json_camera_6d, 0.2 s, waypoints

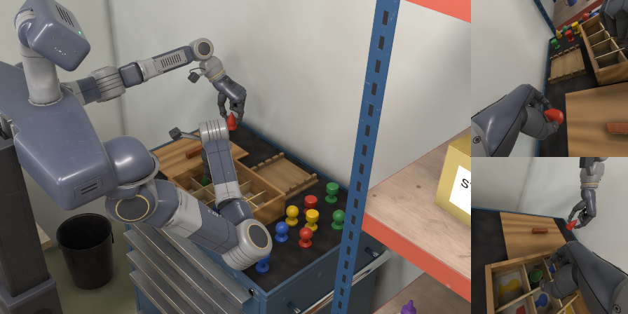R -75 34 1675, -9 79 60, 10 -60 80, 18, tips 15 24 125, 16 70 125, 6 44 68, -10 41 60, -22 40 54. L -12 -120 1862, -2 80 59, -91 -25 32, 13, tips 15 -27 125, 15 -67 126, 6 -44 65, -9 -41 58, -21 -40 53. Base. Camera 1090, 0 -81 -58
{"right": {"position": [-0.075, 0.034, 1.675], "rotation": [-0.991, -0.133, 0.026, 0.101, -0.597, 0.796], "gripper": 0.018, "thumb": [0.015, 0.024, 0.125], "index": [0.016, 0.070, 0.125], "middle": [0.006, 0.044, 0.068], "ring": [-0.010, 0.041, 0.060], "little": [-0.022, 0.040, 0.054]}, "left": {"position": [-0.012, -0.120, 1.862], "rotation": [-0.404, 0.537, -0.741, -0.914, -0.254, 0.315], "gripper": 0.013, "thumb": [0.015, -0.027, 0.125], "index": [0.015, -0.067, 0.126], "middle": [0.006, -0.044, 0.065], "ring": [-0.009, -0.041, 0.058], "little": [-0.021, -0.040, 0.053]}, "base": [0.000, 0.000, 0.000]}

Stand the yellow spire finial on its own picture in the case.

{"right": {"position": [-0.036, 0.032, 1.658], "rotation": [-0.987, -0.146, 0.059, 0.135, -0.594, 0.793], "gripper": 0.018, "thumb": [0.015, 0.024, 0.125], "index": [0.016, 0.070, 0.125], "middle": [0.006, 0.044, 0.074], "ring": [-0.010, 0.039, 0.064], "little": [-0.022, 0.040, 0.056]}, "left": {"position": [-0.011, -0.101, 1.825], "rotation": [-0.550, 0.489, -0.677, -0.835, -0.339, 0.433], "gripper": 0.000, "thumb": [0.016, -0.037, 0.123], "index": [0.016, -0.058, 0.124], "middle": [0.006, -0.045, 0.064], "ring": [-0.010, -0.041, 0.058], "little": [-0.021, -0.041, 0.052]}, "base": [0.000, 0.000, 0.000]}
